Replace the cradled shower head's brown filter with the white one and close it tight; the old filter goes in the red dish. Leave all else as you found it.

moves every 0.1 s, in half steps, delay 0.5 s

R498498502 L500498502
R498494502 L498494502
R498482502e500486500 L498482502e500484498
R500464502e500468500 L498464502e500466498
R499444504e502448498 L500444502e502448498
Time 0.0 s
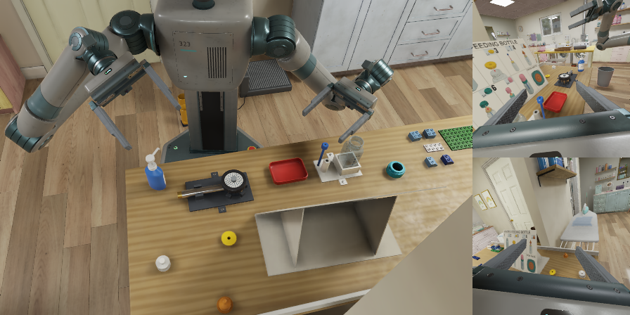C554 R459648376563525426423536447128e361693412 L569698423428522434432497574128e609752515

R499430504e503434496 L499430504e509434495
R497430504e502436498 L499430504e509434495
R498432502e500438498 L500432502e507436495
R498436502e500442500 L498436502e503440496
R500440502e500442500 L498438502e500440498
R499440504e500444500 L498440502e500442500
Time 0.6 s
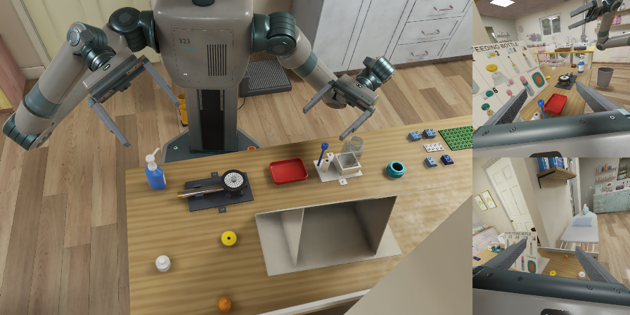C554 R459644376563525426423536447128e361689412 L568694423428522434432497574128e609748515

R499444504e500446502 L500444502e498444502
R497452504e497456506 L500454502e489450504
R498468502e497472506 L500468502e489466504
hold
R498494502
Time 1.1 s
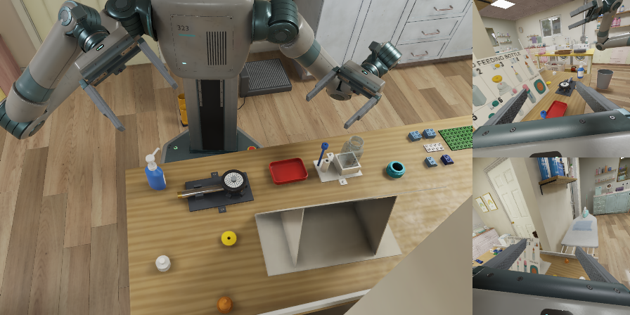C554 R459632376563525426423536447128e361676412 L569682423428522435432497574128e610736514

L498496502
hold
hold
L491500507506508501500
L482506511514518502500
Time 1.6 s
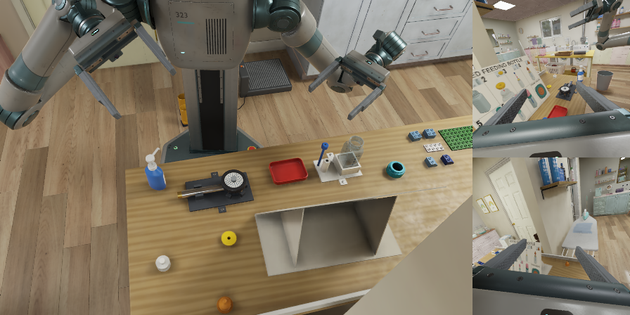C554 R459623376563525426423536447128e361668412 L569673423428522434432497574128e609727515

L469512517524532502500
L458514520532540503500
L450516523536546500500
L442516523539548496461
L434514522540550492500
L427510517540548488500
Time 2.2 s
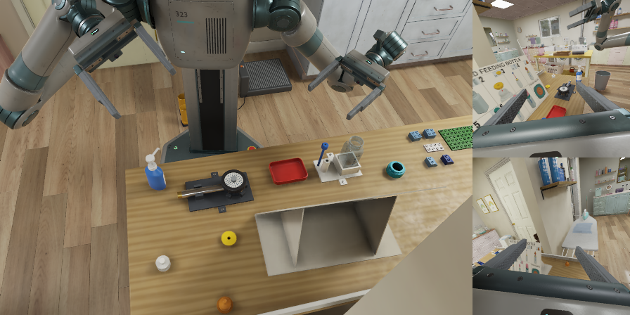C554 R459623376563525426423536447128e361668412 L568673424426523437435495576128e610726515

L420504508537544484500
L417498497536538477500
L424494492530528476500
L443494489523516479500
L459492488515508484500e541376446
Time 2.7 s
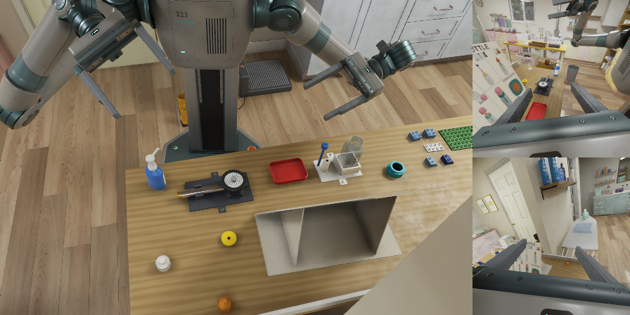C554 R459623376563525426423536447128e361668412 L558676427412535468459476588089e623714507

L470492487510504487500e532388463
L474492486508502489500e527388468
L476492486508500489500e516418464
L476492484508500489500e505454454
L478492486508500489500e491492440
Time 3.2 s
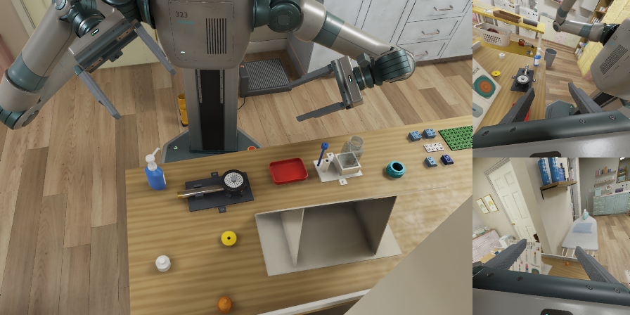C554 R459623376563525426423536447128e361668412 L544677427413550501477459588089e638687490

L476492484508500489500e481518426
L473492480508498485500e472532409
L464492470511494481500
L459492461512490476500
L456492455513486472500
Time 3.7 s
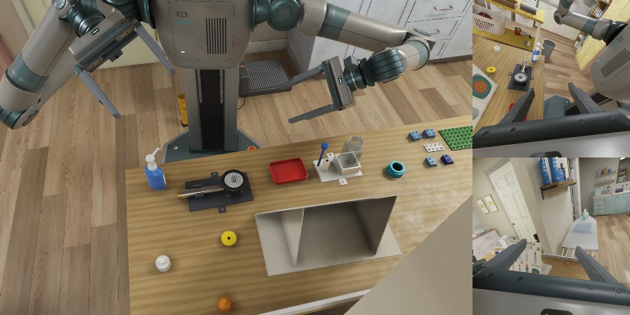C554 R459623376563525426423536447128e361668412 L538676424418557506475455586089e643668482

L450494444515480466500
L440504428517466458500
L432518415520452449500
L427540408521436443500
L426560414521426441500
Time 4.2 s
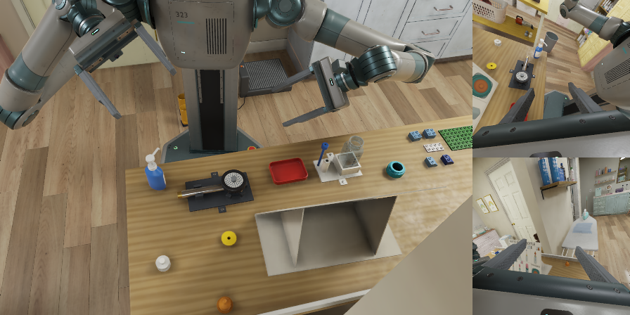C554 R459623376563525426423536447128e361668412 L533675419424564509469452582089e638672465

L431584426521416441500
L434600441521412443500e379476382
L438614458521410447500e386466399
L444622471518412450500e398454415
L452622482517418456500e406462431
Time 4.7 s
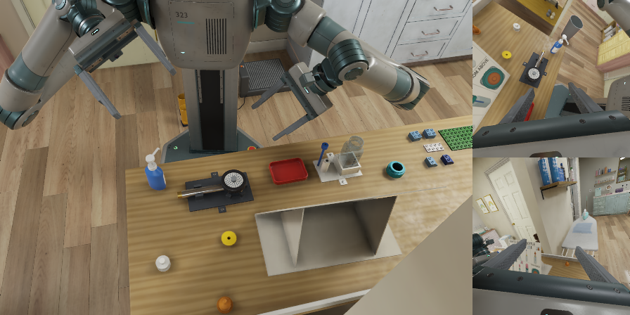C554 R459623376563525426423536447128e361668412 L522677405443582503439455565089e622670434

L463612488514428462500e412466442
L473592492511444471500e428478456
L483568495507460481500
L490538498504476488500
L496518501
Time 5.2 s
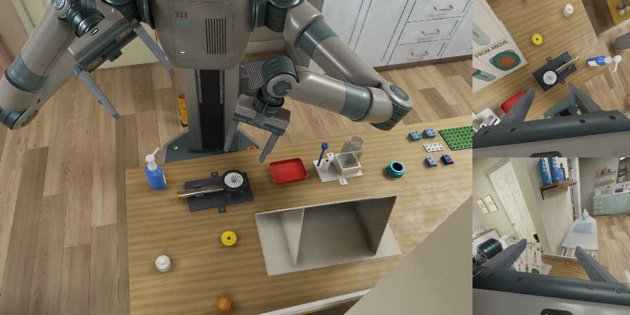C554 R459623376563525426423536447128e361667412 L509696393479598496403480514089e600663411

hold
hold
hold
hold
hold
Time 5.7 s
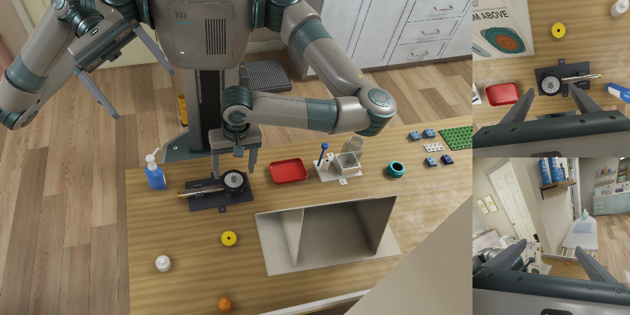C554 R459623376563525426423536447128e361668412 L504713391500600500403500477089e587658403

hold
L502496502
L501496504
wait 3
L504514501500500502500
L506530501
L506538501
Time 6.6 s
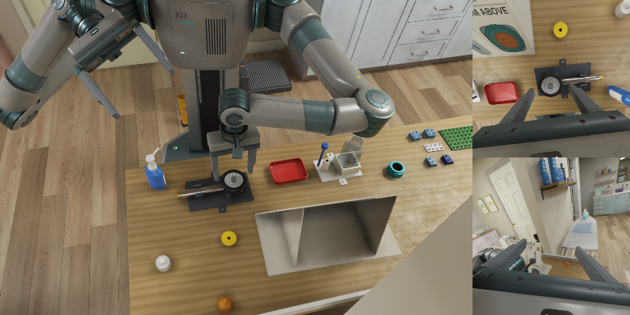C554 R459623376563525426423536447128e361668412 L504714391501600500403501475089e586658402

L504534503
L502532502
L500530502
L502528502
L502522502
